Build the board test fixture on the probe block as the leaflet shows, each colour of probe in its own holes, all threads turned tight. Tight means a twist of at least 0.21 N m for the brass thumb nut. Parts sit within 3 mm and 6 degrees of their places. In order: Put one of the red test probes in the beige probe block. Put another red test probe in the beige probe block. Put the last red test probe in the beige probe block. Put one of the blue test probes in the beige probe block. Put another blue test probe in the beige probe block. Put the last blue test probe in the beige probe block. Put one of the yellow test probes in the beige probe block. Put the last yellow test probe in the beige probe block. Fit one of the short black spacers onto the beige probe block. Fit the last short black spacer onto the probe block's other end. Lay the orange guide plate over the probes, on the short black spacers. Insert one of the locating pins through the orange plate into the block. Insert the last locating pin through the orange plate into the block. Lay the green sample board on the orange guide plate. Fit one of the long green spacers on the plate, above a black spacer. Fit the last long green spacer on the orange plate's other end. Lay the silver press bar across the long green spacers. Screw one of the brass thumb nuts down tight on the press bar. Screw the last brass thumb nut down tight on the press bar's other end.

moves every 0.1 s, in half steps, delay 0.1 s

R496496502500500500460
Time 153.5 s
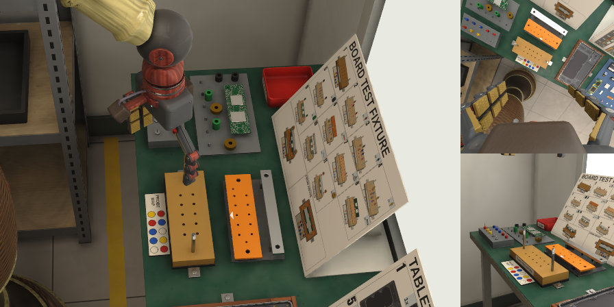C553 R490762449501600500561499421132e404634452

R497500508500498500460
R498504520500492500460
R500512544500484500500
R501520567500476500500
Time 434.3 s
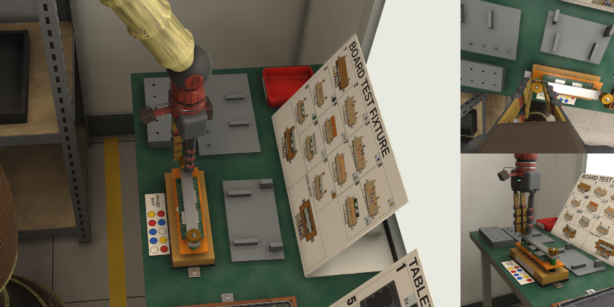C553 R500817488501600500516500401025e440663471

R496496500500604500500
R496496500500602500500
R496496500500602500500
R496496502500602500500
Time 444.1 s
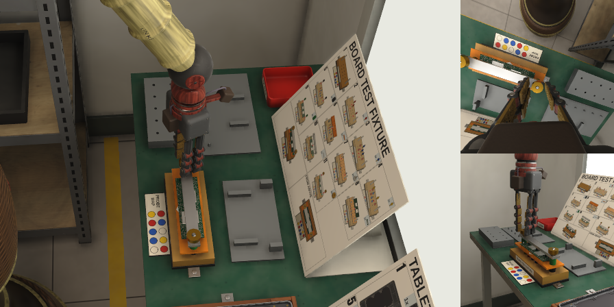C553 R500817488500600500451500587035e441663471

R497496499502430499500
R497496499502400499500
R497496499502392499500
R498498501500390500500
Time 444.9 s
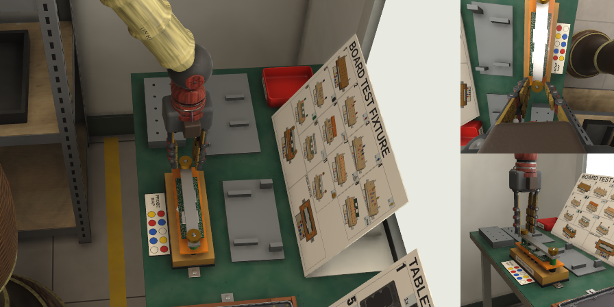C553 R500817488500600500409500458035e441663471

R497496499500390500500
R498498501500390500500
R497498499500390500500
R497496499502390499500
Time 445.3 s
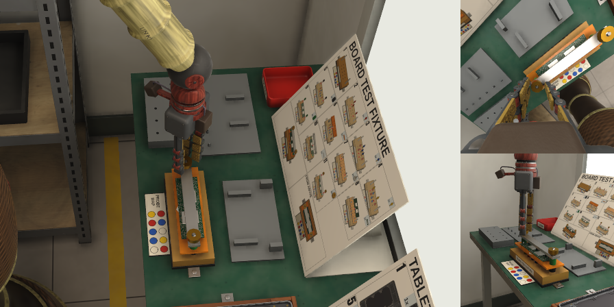C553 R499818488500600500471500404035e441663471

R497496499502392499500
R498496501500392500500
R498498501500390500500
R498498501500390500500
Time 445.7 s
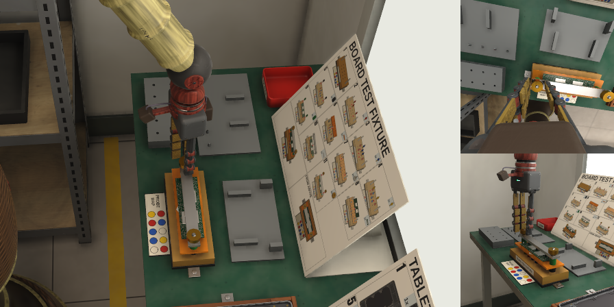C553 R500817488500600500551500414035e441663471

R497496499500390500500
R497496499500390500500
R497496499502390499500
R498496501502390499500
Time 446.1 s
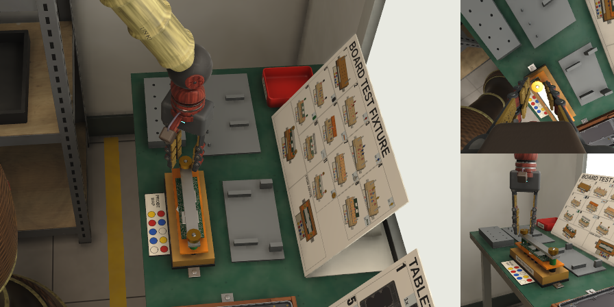C553 R499818488500600500598500481035e441663471

R498496501500392500500
R498498501500392500500
R498498501500390500500
R497496499502390499500
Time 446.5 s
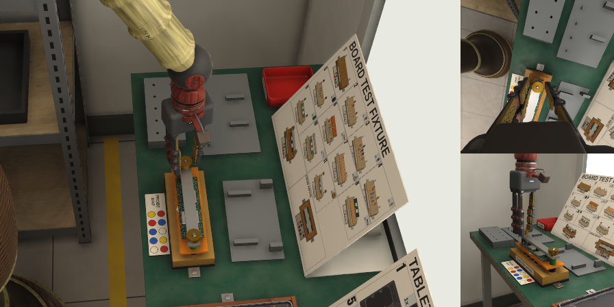C553 R500818488500600500580500560035e441663471

R497496499502390499500
R497496499500416500500
R498496501500460500500
hold
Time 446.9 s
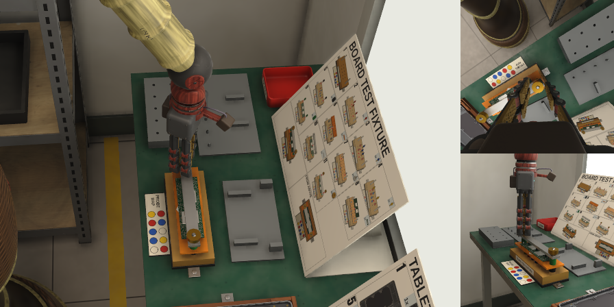C553 R500817488500600500533500594035e441663471

hold
R497496499500500500465
hold
hold
hold
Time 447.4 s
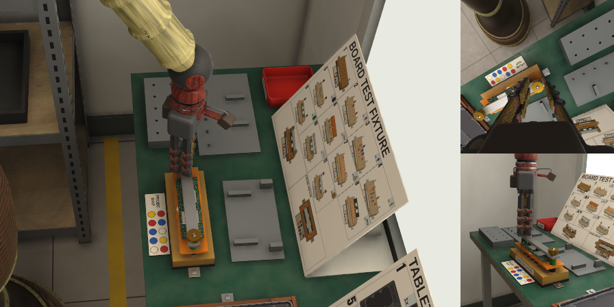C553 R500817488500600500532500595032e441663471

hold
hold
hold
hold
